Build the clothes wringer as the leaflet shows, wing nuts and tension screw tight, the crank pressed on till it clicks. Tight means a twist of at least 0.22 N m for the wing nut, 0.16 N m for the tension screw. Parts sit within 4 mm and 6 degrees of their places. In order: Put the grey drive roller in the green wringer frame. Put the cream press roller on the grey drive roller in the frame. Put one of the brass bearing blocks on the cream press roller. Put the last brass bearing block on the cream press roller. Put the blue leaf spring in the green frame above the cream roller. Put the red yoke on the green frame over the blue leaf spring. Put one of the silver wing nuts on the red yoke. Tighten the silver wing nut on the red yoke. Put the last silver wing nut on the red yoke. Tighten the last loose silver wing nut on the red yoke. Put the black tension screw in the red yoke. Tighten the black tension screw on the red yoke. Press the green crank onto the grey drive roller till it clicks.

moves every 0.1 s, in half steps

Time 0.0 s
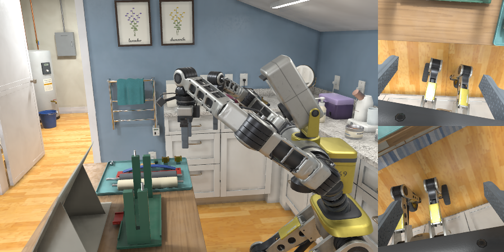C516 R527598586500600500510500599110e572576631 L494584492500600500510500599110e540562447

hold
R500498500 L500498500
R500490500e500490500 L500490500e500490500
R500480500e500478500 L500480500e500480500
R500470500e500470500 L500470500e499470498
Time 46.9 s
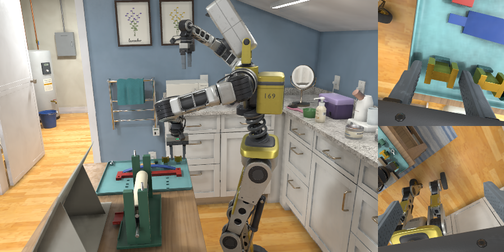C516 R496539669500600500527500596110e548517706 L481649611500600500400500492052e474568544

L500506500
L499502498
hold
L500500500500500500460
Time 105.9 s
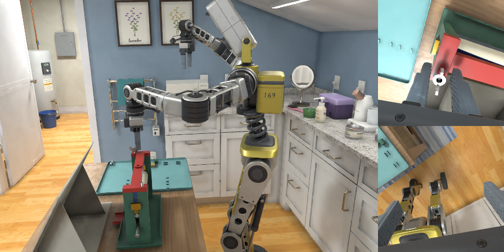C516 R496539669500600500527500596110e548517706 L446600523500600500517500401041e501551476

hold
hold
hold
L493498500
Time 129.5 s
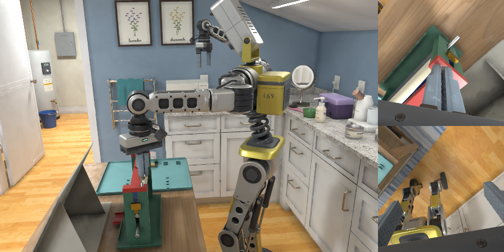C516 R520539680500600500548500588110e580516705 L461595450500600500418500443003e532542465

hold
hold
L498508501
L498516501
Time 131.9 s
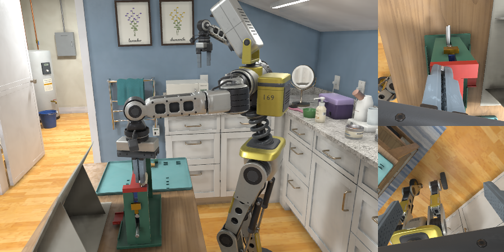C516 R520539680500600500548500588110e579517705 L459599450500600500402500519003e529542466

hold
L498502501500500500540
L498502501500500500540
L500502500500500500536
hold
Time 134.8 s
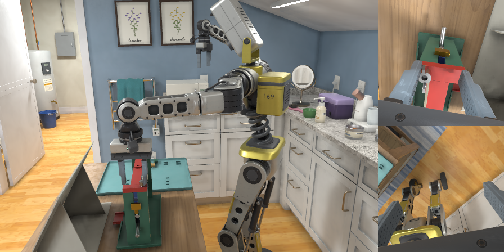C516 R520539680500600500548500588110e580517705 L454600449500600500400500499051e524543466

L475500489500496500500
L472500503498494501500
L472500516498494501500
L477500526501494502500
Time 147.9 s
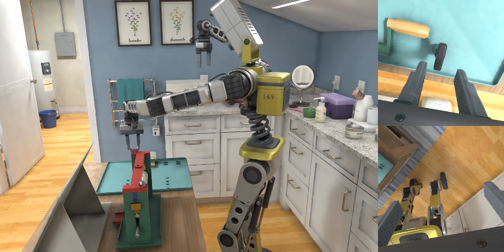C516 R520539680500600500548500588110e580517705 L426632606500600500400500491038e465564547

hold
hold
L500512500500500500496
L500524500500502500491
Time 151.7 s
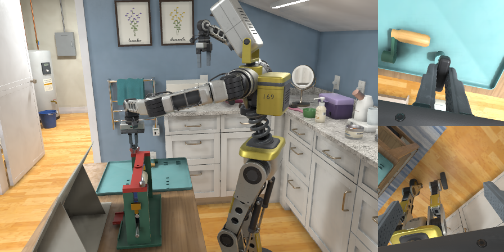C516 R520539680500600500548500588110e580517705 L428628600499600500400499492013e464562539

L515430425
L517430421
L517428421
L517428421
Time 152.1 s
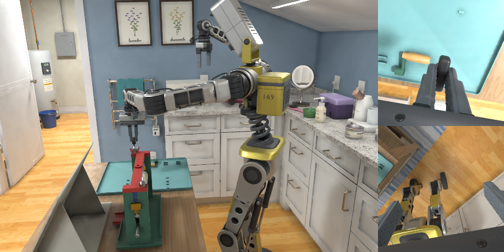C516 R520539680500600500548500588110e580517705 L431612583499600500400499492013e466555520

L516428419
L516428419
L517432418
L516436417
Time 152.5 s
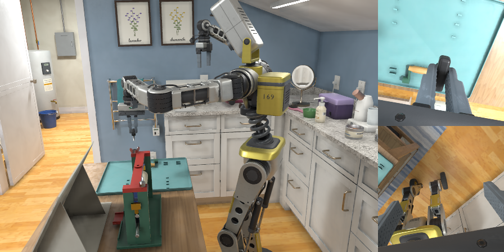C516 R520539680500600500548500588110e580517705 L435597565499600500400499492013e472549504

L517442411
L519450407
L520462401
L520474399
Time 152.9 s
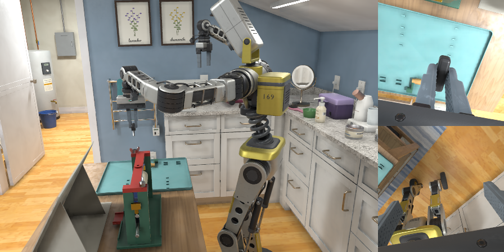C516 R520539680500600500548500588110e580517705 L439586545499600500400499492013e483546489

L521484396500500497500
L522494395
L522506395
L522514398
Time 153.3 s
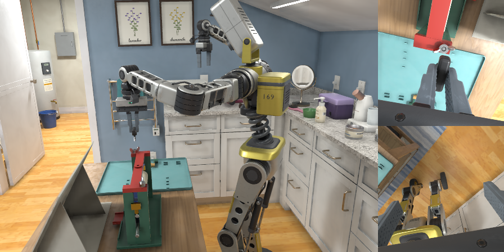C516 R520539680500600500548500588110e580517705 L444584521500600501400500492013e498545476

L522518398
L519518397
L520518399e564500473
L519518407e557500480
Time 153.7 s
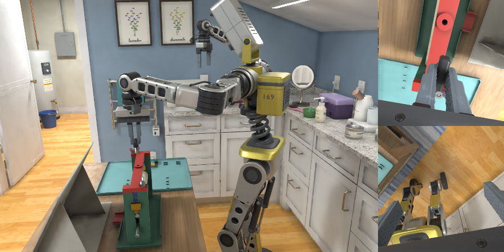C516 R520539680500600500548500588110e580517705 L449588499501600501400501492013e513544469

L515514429e541498488
L509508454e522500494
L504504478
hold
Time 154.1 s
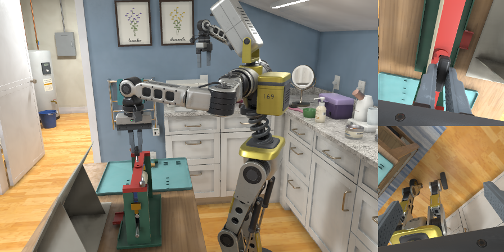C516 R520539680500600500548500588110e580517705 L451590487501600500400501492013e520544467

hold
hold
hold
L501508502
L501516502
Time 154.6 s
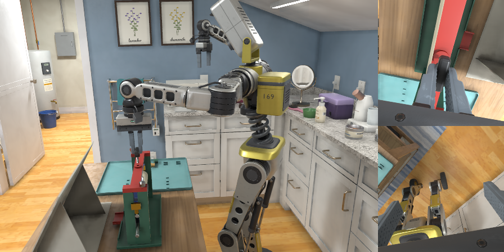C516 R520539680500600500548500588110e580517705 L451592488501600500400501492013e520544467

L501518502
L500516500
L500518500
L500522500
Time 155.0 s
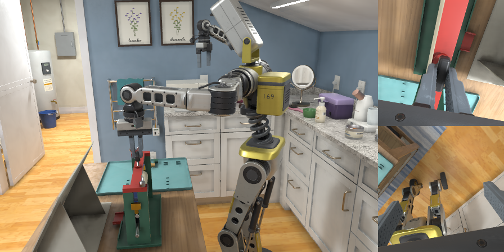C516 R520539680500600500548500588110e580517705 L451596488501600500400501492013e520544467

L500520500
L500514500498502501500
L500506500500512503500
L500502500500526500500
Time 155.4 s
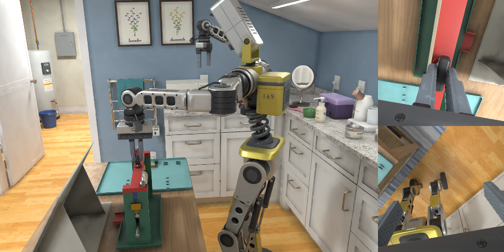C516 R520539680500600500548500588110e580517705 L451598488500600500400500499013e520544467

L500500500500548500500
L500500500500568500500e502506499
L500500500500576500500
L500500500500572500500
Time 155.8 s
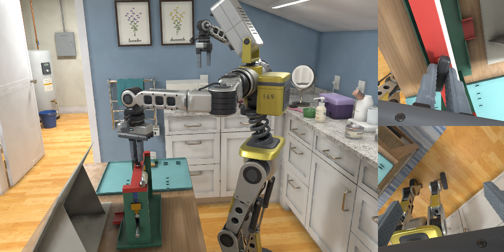C516 R520539680500600500548500588110e580517705 L451598488500600500412500547013e520544467

L500500500500554500500
L500500500500536500500
L500500500500518500500
hold
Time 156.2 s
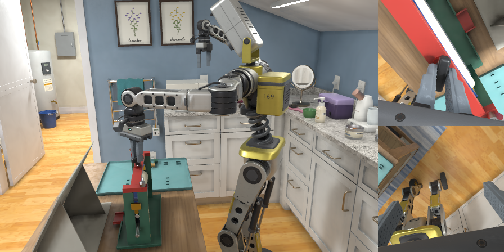C516 R520539680500600500548500588110e580517705 L451598488500600500425500566013e520544467

hold
L500500500500500500540
L500500500500500500540
L500500500500500500522
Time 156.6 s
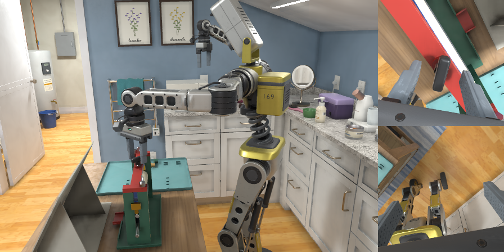C516 R520539680500600500548500588110e580517705 L451598488500600500425500566056e520544467

hold
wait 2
L496498501
L475498496500496500500
L454500494500494500500
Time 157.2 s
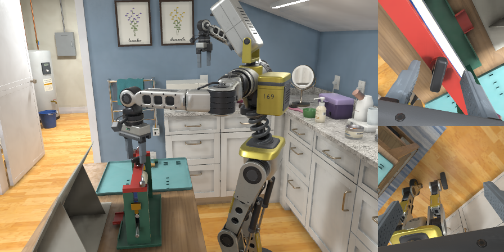C516 R520539680500600500548500588110e580517705 L449598487500600500424500565056e518544468

L450502499500494500500
L460500507500494500500
L470498517500492500500
L480500530500492500500
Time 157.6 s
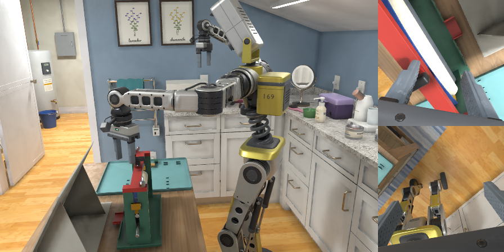C516 R520539680500600500548500588110e580517705 L440598488501600500421500561056e510544470

L494500539500494500500
L508500541500494503500
L521500536501494502500
L532500526500492500500
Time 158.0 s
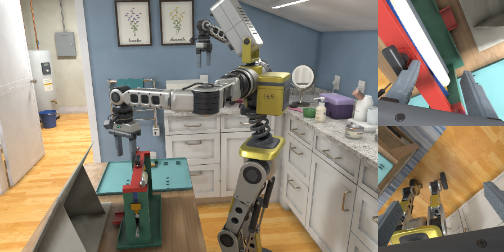C516 R520539680500600500548500588110e580517705 L441598497500600500418500558056e509544471

L535500511500492500500
L536500499502494499500e531502488
L531500482502494499500e533504488
L522500469500492500500e530502490
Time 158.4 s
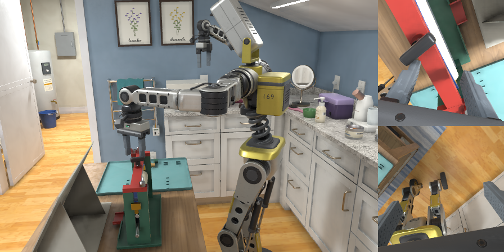C516 R520539680500600500548500588110e580517705 L448598497500600500415500553055e515544469

L508500460499492498500
L495502456499492498500
L481502457500494500500
L470500465500494500500
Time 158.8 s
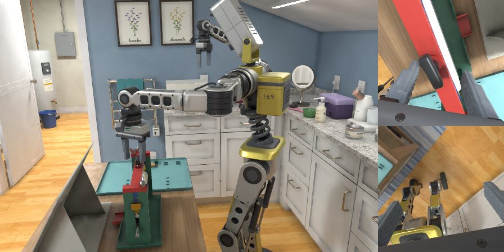C516 R520539680500600500548500588110e580517705 L448599488500600500412500548056e517544468

L463500480500494500500
L460500497500494500500
L464500511498494501500
L472500526498494501500
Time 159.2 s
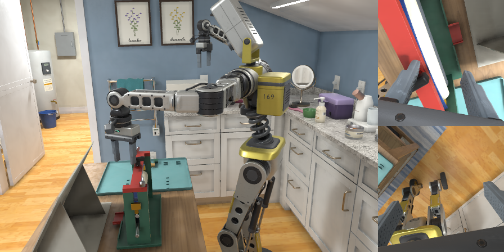C516 R520539680500600500548500588110e580517705 L440599486501600500410501544056e510545470

L487500537500492500500
L501500542501492502500
L514500539501494502500
L525500534500494500500
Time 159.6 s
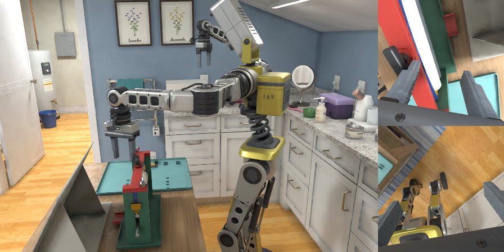C516 R520539680500600500548500588110e580517705 L439599494500600500408500539056e508545471

L532500521500492500500
L536500506500492500500
L533500488502494499500
L528500474502494499500e529504489
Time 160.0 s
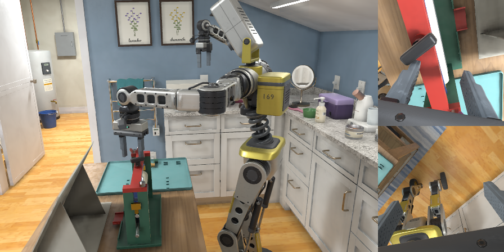C516 R520539680500600500548500588110e580517705 L446599496500600500406500534055e514544469

L517500463500492500500
L503500456500492500500
L489502454499494498500
L478502459499494498500
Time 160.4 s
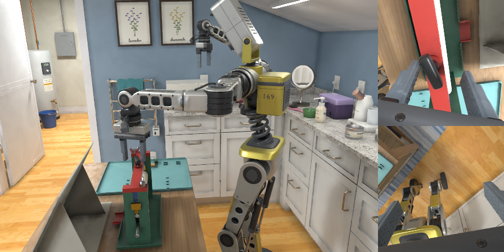C516 R520539680500600500548500588110e580517705 L448599487500600500404500529056e517544468

L468500474498494501500
L463500487498494501500
L464500504500494500500
L467500519500494500500
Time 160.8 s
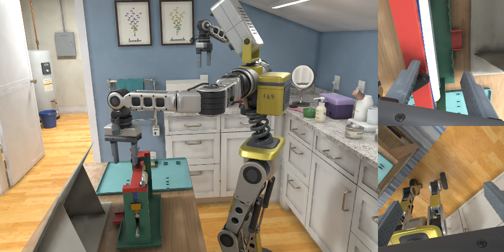C516 R520539680500600500548500588110e580517705 L441599484501600500403501524056e511545470

L477500534498494501500
L491500541500492503500
L506500542501492502500
L518500539500494500500
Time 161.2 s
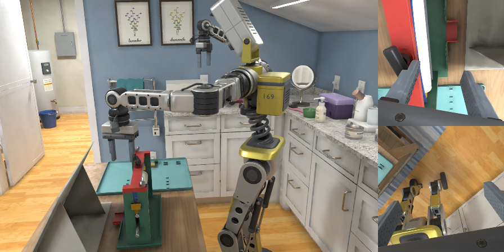C516 R520539680500600500548500588110e580517705 L438599492500600500402500519056e508545471

L527500527500494500500
L534500513500492500500
L535500494502492499500
L533500481502494499500
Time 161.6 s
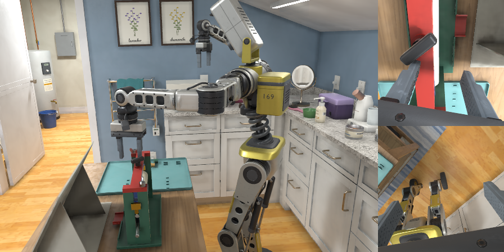C516 R520539680500600500548500588110e580517705 L445599495499600500401499514055e513544469

L524500468499494498500e527504490
L514500458499494498500
L498500452500492500500
L486502453500492500500
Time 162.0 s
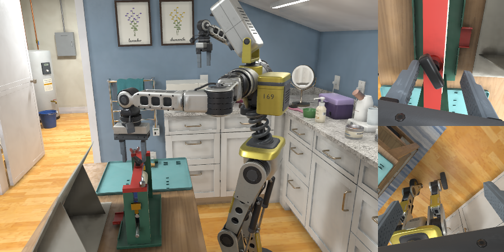C516 R520539680500600500548500588110e580517705 L448599487500600500400500508056e518544468

L475500466500494500500
L467500482500494500500
L463500497500494500500
L464500511500494500500
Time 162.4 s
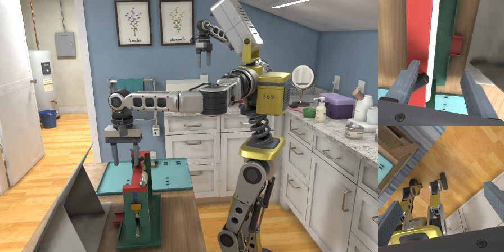C516 R520539680500600500548500588110e580517705 L442599482500600500400500503056e513544469

L473500527498494501500
L482500540498492501500
L496500545501492502500
L507500544501494502500
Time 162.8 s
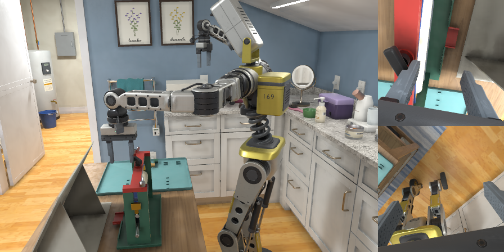C516 R520539680500600500548500588110e580517705 L438599489500600500400500498056e508545471

L521500532500494500500
L531500519500492500500
L536500501500492500500
L535500487502494499500
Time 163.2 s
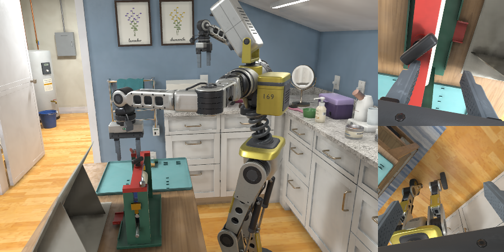C516 R520539680500600500548500588110e580517705 L443599493499600500400499493055e512544470

L530500473502494499500e529504489
L524500465500494500500
L523500474
L523500491499498498500
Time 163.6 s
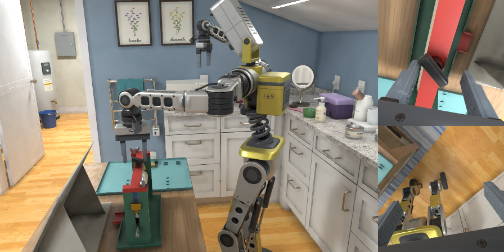C516 R520539680500600500548500588110e580517705 L449599487500600500401500489056e519544467

L513500501
hold
hold
hold
hold
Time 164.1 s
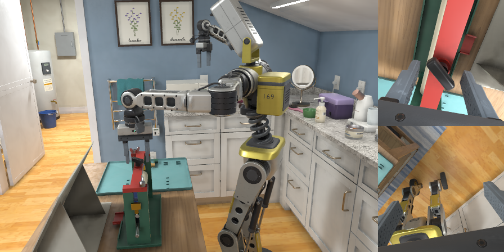C516 R520539680500600500548500588110e580517705 L451599487500600500401500488056e520544467

L501500502500500500460
L501500502500500500460
L502500499500500500461
L502500499
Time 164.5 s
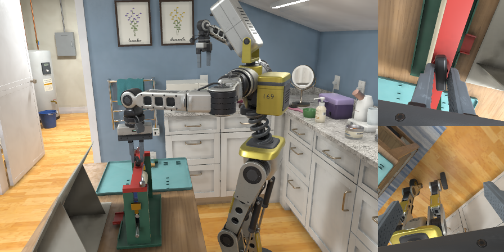C516 R520539680500600500548500588110e580517705 L451599488500600500401500488019e520544467

hold
hold
hold
hold
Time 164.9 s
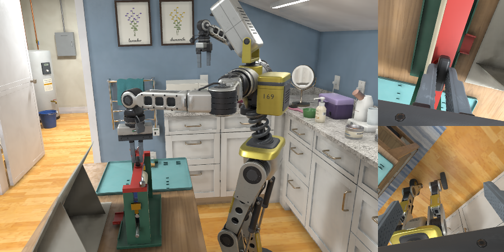C516 R520539680500600500548500588110e580517705 L451599488500600500401500488013e520544467

L500500500500502500500
L500500500500512500500
L500500500500522500500
L500500500500528500500
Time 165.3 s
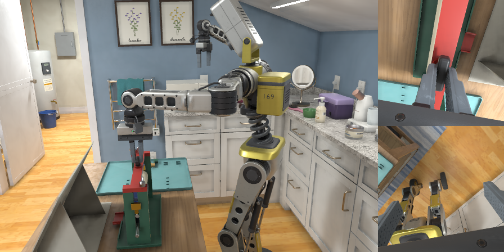C516 R520539680500600500548500588110e580517705 L451599488500600500400500497014e520544467

L500500500500528500500
L500500500500520500500
hold
hold
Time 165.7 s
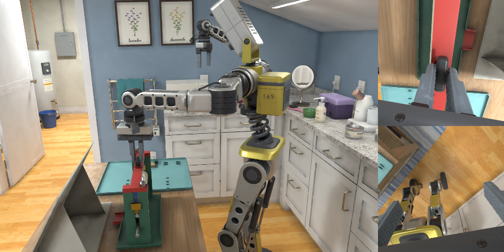C516 R520539680500600500548500588110e580517705 L451599487500600500400500506015e520544467

L501500502500506500514
L501500502500506500510
L500500500
hold
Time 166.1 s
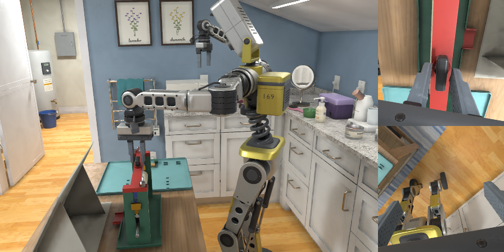C516 R520539680500600500548500588110e580517705 L451599488500600500400500508025e520544467

L500498500
L500484500
L501472504500502500504
L501468529500510500500
